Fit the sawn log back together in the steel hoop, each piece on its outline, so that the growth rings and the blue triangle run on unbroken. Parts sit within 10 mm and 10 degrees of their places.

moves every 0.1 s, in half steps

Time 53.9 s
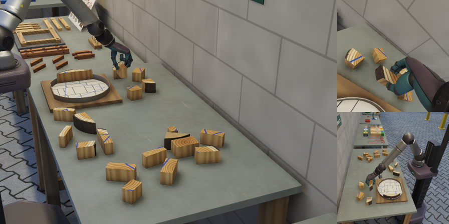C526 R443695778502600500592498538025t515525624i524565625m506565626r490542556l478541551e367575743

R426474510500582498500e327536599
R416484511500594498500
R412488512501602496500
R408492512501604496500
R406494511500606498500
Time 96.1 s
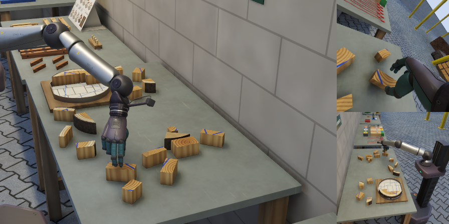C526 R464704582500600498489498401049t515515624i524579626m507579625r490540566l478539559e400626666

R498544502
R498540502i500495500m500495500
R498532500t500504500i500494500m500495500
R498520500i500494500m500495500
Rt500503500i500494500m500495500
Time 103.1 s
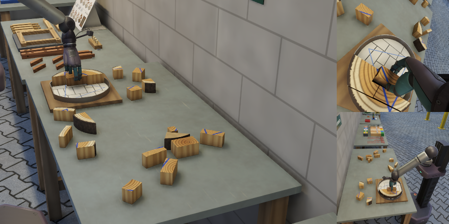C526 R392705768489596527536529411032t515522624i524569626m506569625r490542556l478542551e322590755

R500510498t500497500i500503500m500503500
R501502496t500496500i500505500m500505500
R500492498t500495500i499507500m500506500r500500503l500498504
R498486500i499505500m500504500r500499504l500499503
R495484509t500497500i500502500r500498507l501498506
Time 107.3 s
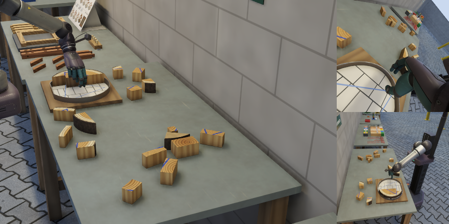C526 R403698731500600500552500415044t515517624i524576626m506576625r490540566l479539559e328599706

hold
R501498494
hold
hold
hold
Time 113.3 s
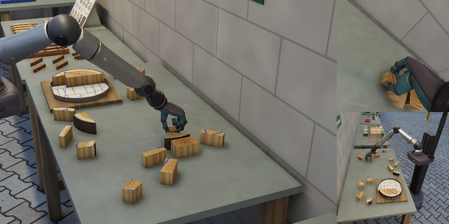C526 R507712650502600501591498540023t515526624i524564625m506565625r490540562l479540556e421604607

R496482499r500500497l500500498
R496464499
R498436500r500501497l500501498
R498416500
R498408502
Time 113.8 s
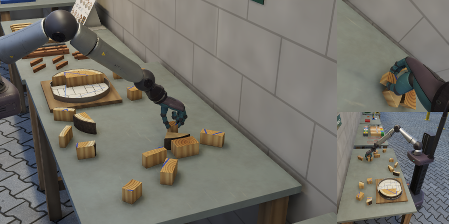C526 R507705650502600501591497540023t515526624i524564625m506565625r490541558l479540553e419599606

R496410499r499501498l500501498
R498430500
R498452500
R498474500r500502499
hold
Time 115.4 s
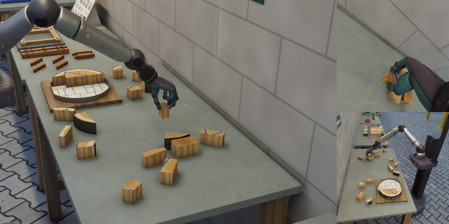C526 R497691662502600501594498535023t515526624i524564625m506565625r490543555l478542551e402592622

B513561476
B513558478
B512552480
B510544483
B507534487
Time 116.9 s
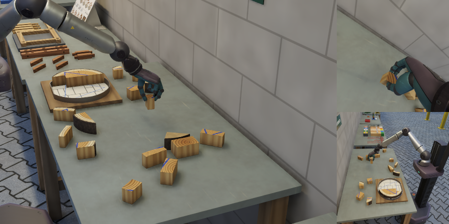C526 R483692680502600501596498528023t515526624i524564625m506565625r490543555l478542551e385592647

R422498582500454500500
R405498606500442500500
R395498617500436500500
R391496620500434500500
R388496622500432500500e493530461
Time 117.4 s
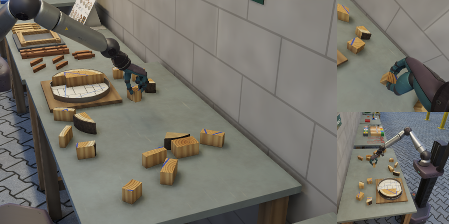C526 R466692699502600501580498560023t515526624i524564625m506565625r490543555l478542551e381593641

R386496622502432500500
R386498622502432500500
R388498622502432500500
R388498622500432500500
R388498624500432500500
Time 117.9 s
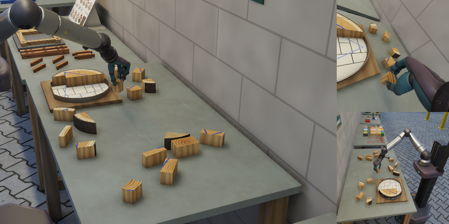C526 R445692723501600502545498589023t515526624i524564625m506565625r490543555l478542551e383599637

R386498624500432500500
R388498622502432500500e546546535
R386498622502432500500e550550545
R389498620502432502500e554550560
R389498620500434502500e555546572
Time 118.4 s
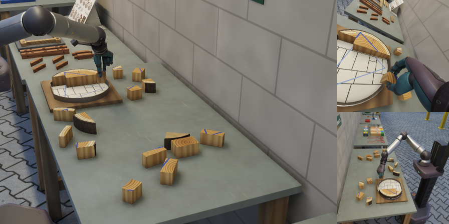C526 R423691748500600502500498600023t515526624i524564625m506565625r490543555l478542551e392607645

R398498609500440500500
R410498595500448500500
R432498571500460500500
R451498550502472500500
R472498528502484500500
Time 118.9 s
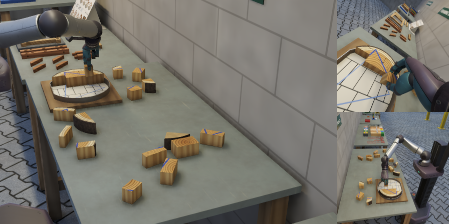C526 R407691766499600502466498594023t515526624i524564625m506565625r490543555l478542551e400613658

hold
hold
hold
hold
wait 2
R501500496
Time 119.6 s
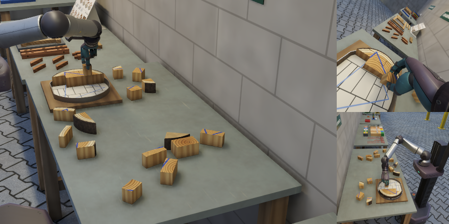C526 R406691768499600502463497593023t515526624i524564625m506565625r490543555l478542551e401614660

hold
R501500494
hold
R498498498
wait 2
R498508500504500503500
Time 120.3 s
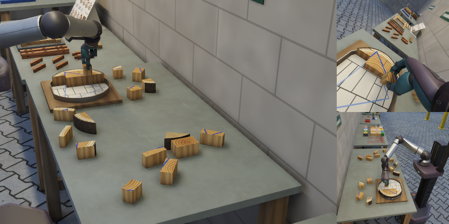C526 R406692767499600503463497593023t515526624i524564625m506565625r490543555l478542551e400614659

R498518500511500506500
R501534492523500509500
R504544484535500513500
R506550483540500516500
R506550485540500516500
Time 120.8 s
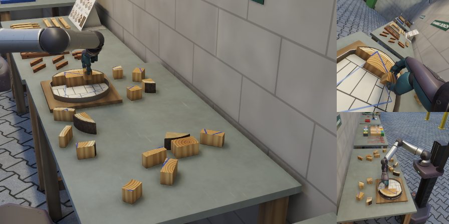C526 R406698766493598518464481591023t515526624i524564625m506565625r490543555l478542551e401629651

R503548490533500513500
R499542496523500509500t502520494i499489497m500491497
R498532500t501507498i500496499m500497499
R498522500t500499500i500501500m500501500
Rt500497500i499503500m500503500
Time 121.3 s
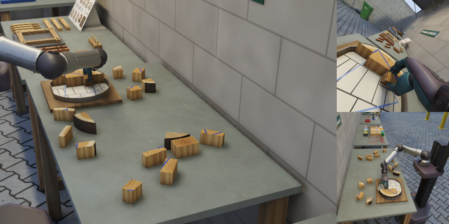C526 R406706766487594533465465587025t515525624i524565626m506566625r490543555l478542551e398647645

R498504498502500500500t500496500i499505500m500505500
R498494498506500503500i500504500
R498486500510500503500t500498500i500504500m500502500r500499502l500499501e489530488
R495484507510500503500i500502500e494526497
R492488515t500501500l501498502
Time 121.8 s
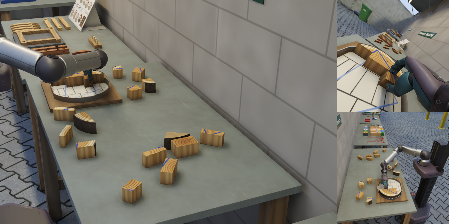C526 R406705766485592536466461585034t515521624i524571626m506570625r490542557l478541551e397651644

R489494519r500497503l501499505
R490496517r500498506
R492498511l500500503
Rm500501500r500500504l500500502
Rl500500502
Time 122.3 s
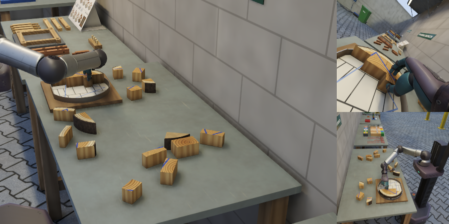C526 R405704769485591537466460585033t515522624i523571626m506570625r490540563l478540556e397651646

Rr500500502
Rl500500502
Rt500501500
R498496500496500497500
R497482504477500491500
R495468507454500482500
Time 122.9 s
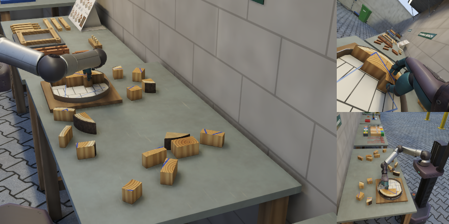C526 R405704769486593535466463586033t515523624i523571626m506571625r490540565l478539559e398648647

R492460511439500475500
R494458511439500473500
R497468508456502480500
R497478504475502489500r500500501
hold
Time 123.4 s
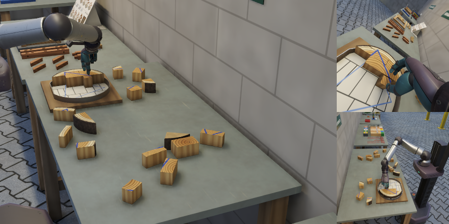C526 R405698770499600502463498593033t515523624i523571626m506571625r490540565l478539559e402616663

hold
hold
hold
B500499500
B499493503
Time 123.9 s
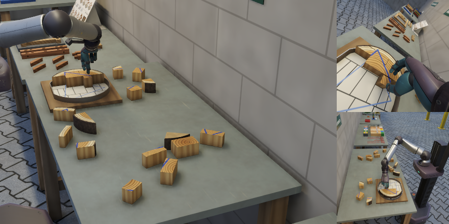C526 R405697769500600500463500593033t515523624i523571626m506571625r490540566l478539559e402614664

B496482507
B493468512
B491457515
B490448519
B490442522
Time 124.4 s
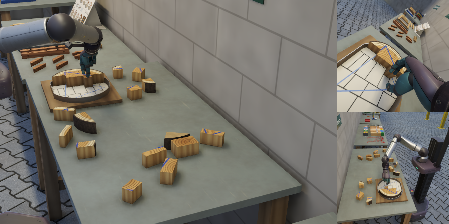C526 R407697754500600500458500591033t515523624i523571626m506571625r490540566l478539559e408614651

B489438523
B489438523
B489441522
B490446521
B491454518
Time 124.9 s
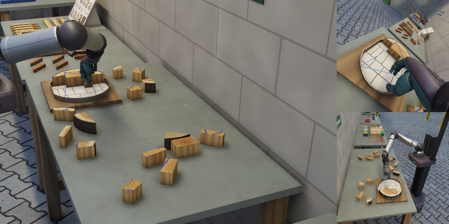C526 R412697734500600500451500587033t515523624i523571626m506571625r490540566l478539559e422614629

B493464514
B495476509
B497488504
hold
hold
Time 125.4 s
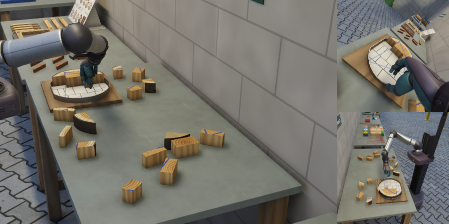C526 R414697726500600500449500586033t515523624i523571626m506571625r490540566l478539559e428614621

hold
hold
hold
hold
hold
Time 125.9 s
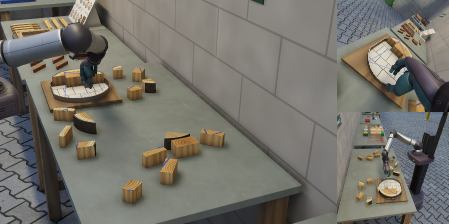C526 R413697726500600500449500586033t515523624i523571626m506571625r490540566l478539559e427614621

R504500482500506500500t500497500i500502500m500502500
R511500461500516500500t500492500i500508500m500508500
R527498423500534500500
R540498386500550498500m500505500
R552498358500562500500
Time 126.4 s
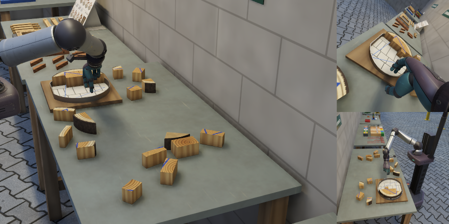C526 R418697714500600500466500594048t515515624i523579626m506579625r490540566l478539559e424609612

R556498342500568500500
R556500338500572500500
R557500336500572500500
R557500336500572500500
R557498334500572500500
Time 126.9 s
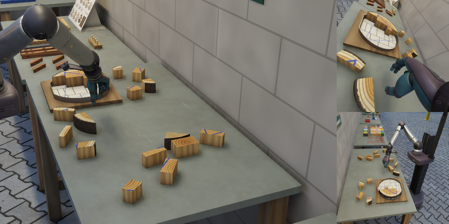C526 R430697682500600501514499599049t515515624i523579626m506579625r490540566l478539559e408593590

R559498334498574500500
R559498334498574500500
R559498334498574500500
R557500334500572500500
R557500334500572500500
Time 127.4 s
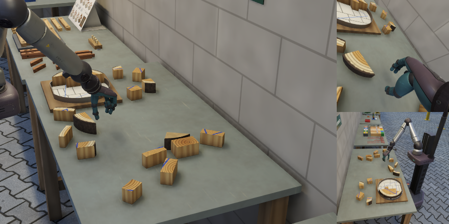C526 R441697650500600500560500580049t515515624i523579626m506579625r490540566l478539559e391582580

R559500334500572500500
R559498334498572500500
R559498334498574500500
R559498336498574500500
R559498334498574500500
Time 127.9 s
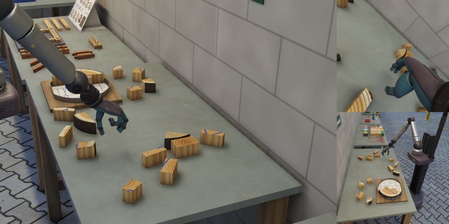C526 R453697617499600501591500542049t515515624i523579626m506579625r490540566l478539559e382576579

R559498336498572498500
R559496334498572498500
R559496336498572500500
R561498337498572500500
R561502337498572500500
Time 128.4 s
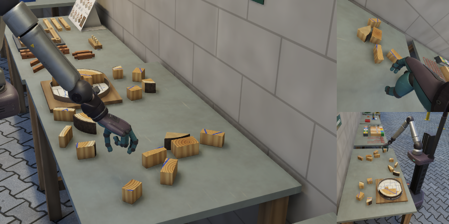C526 R465697584500600501600500493049t515515624i523579626m506579625r490540566l478539559e385574584

R560508339498572500500
R554512354498566500500
R548516373498558500500
R535516406498544500500
R523516435498530500500
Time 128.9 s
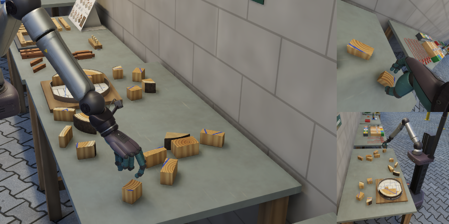C526 R475700558500600501589501455049t515515624i523579626m506579625r490540566l478539559e397579591

R513510465498516500500
hold
hold
R498500498
R498500500
hold
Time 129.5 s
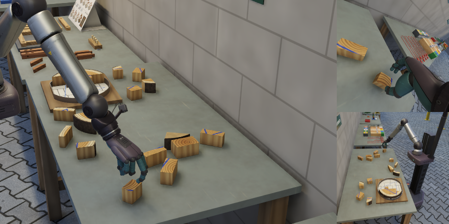C526 R476701555500600500587500450049t515515624i523579626m506579625r490540566l478539559e401582593

hold
hold
R495498503
R495498505
hold
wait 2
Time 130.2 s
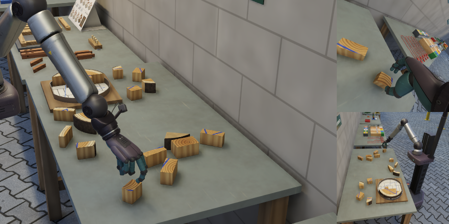C526 R476701555500600500587500450049t515515624i523579626m506579625r490540566l478539559e401581593

R500508502
R502520500
R502536500
R502546500t500505500i500495500m500495500
R500550502
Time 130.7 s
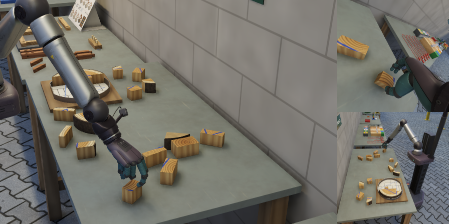C526 R476706555500600500587500450047t515516624i523578626m506578625r490540566l478539559e403585592

R500546502t500505500i500494500m500495500
R498536502t500504500i500494500m500495500
R498524500t500504500i500494500m500495500
Rt500504500i500494500m500495500
Rt500499500i500499500m500495500
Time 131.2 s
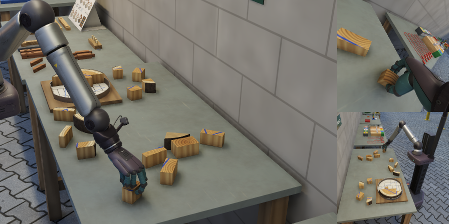C526 R477713555500600500587500451034t515521625i524570626m506570625r490540566l478539559e406589591

Rt500506499i500496499m500498499
Rt501516497i499492498m500494498r500500498l501500498
Rt502526493i499488497m500491496r500500497
Rt502527492i498487496m500489496l501501497
Rt502527492i498486496m499488496r500500497
Rr500500497l500500498
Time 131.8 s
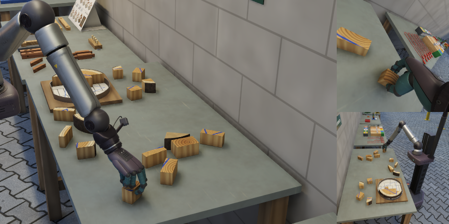C526 R476713555500600500587500450031t515523624i523568625m506569625r490540562l479540556e406589591

R498498502r500500497l500500498
R498486502t503526492r500500497l500500498
R495470503
R492444517r500501497l500501498
R487424539500496498500
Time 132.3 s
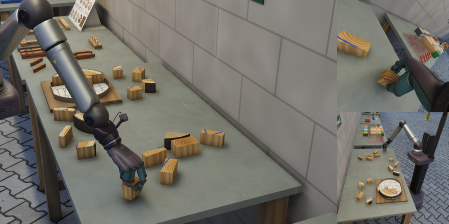C526 R476708557500600500587500451031t515523624i523569625m506569625r490540558l479541553e405587592

R473414577500490500500
R460414614500486500500r499501499l500501498
R450426645500482500500
R444442660500480500500
R443464666500478500500r500501499
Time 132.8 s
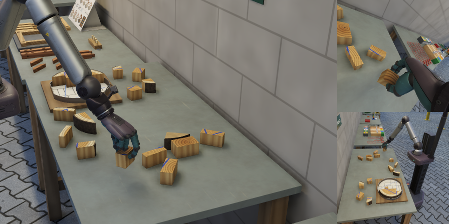C526 R468694581500600500592500460031t515523624i523569625m506569625r490541557l478542551e396571607

R441482668500478500500
R441492668500478500500
R441496668500478500500
R441498668500478500500
R441500668500478502500e466484618
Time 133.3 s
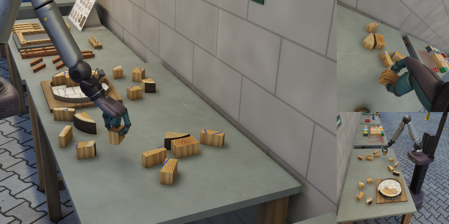C526 R457693614501600500597499474031t515523624i523569625m506569625r490542556l478542551e390564628

R441500668500478502500e459488622
R441498668500478500500
R441498668502478500500
R441498668502478500500
R441498668502478500500
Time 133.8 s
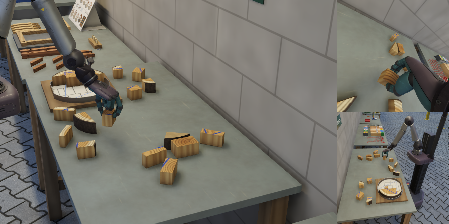C526 R447693647500600500599500488031t515523624i523569625m506569625r490542556l478542551e381562651

R441500668500478500500
R440500669500478500500
R440500669500478500500
R440498669500478500500
R440498669500478500500
